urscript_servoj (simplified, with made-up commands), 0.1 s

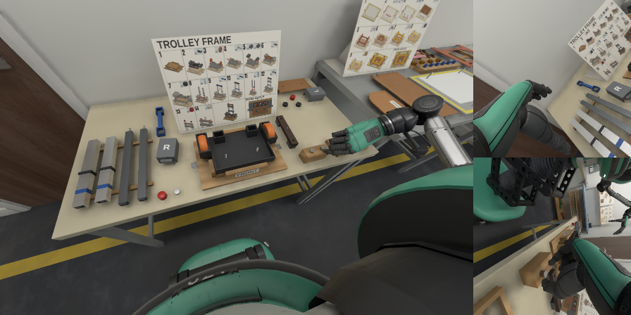R joints -19 51 40 99 107 -98 -133, 355 -442 833, 52 22 -83, -38 92 0, 17, tips 15 24 124, 16 69 126, 6 43 74, -10 40 66, -21 39 60. L joints 13 67 28 123 85 -76 1, 467 329 1062, 23 -11 -97, -87 41 -26, 96, tips 15 12 123, 21 -106 124, 4 -106 125, -13 -107 122, -28 -104 102. Torso joints 208. Base. Head -17 47. Camera 146 -24 1243, 51 -20 -83, -29 -95 5
right: servoj([-0.3297, 0.8935, 0.7026, 1.7317, 1.8631, -1.7022, -2.3141])
right: rq_move(210)
right: set_thumb([0.015, 0.024, 0.124])
right: set_index([0.016, 0.069, 0.126])
right: set_middle([0.006, 0.043, 0.074])
right: set_ring([-0.010, 0.040, 0.066])
right: set_little([-0.021, 0.039, 0.060])
left: servoj([0.2343, 1.1707, 0.4819, 2.1420, 1.4776, -1.3313, 0.0141])
left: rq_move(0)
left: set_thumb([0.015, 0.012, 0.123])
left: set_index([0.021, -0.106, 0.124])
left: set_middle([0.004, -0.106, 0.125])
left: set_ring([-0.013, -0.107, 0.122])
left: set_little([-0.028, -0.104, 0.102])
set_torso([0.208])
set_base([0.000, 0.000, 0.0000])
set_head([-0.3027, 0.8274])

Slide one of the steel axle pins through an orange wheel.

right: servoj([-0.3068, 0.8947, 0.6530, 1.7117, 1.8476, -1.6729, -2.3316])
right: set_thumb([0.015, 0.023, 0.124])
right: set_index([0.015, 0.069, 0.126])
right: set_ring([-0.010, 0.040, 0.067])
right: set_little([-0.021, 0.039, 0.059])
set_base([0.000, 0.000, 0.0001])
